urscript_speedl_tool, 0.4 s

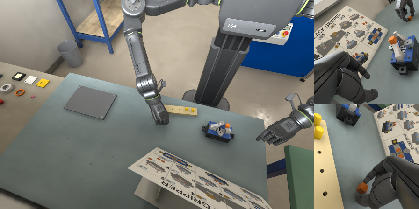R 16 662 342, 0 100 0, 54 0 -84, 14, tips 12 21 105, 13 58 105, 5 36 62, -8 33 56, -18 33 50. L 383 574 224, -21 97 -7, 87 22 44, 13, tips 12 -21 105, 13 -58 106, 5 -36 62, -9 -34 56, -18 -33 50. Base. Camera 677, -1 84 54, 100 1 0

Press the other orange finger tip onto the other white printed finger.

speedl(in_tool([0.000, 0.000, 0.000, 0.00, 0.00, 0.00]), a=5) # right
rq_move(252) # right
set_thumb([0.000, 0.011, 0.000]) # right
set_index([0.000, -0.011, 0.000]) # right
set_middle([0.000, 0.000, 0.000]) # right
set_ring([0.000, 0.000, 0.000]) # right
set_little([0.000, 0.000, 0.000]) # right
speedl(in_tool([0.000, 0.000, 0.000, 0.00, 0.00, 0.00]), a=5) # left
rq_move(214) # left
set_thumb([0.000, 0.000, 0.000]) # left
set_index([0.000, 0.000, 0.000]) # left
set_middle([0.000, 0.000, 0.000]) # left
set_ring([0.000, 0.000, 0.000]) # left
set_little([0.000, 0.000, 0.000]) # left
set_base([0.000, 0.000, 0.000])
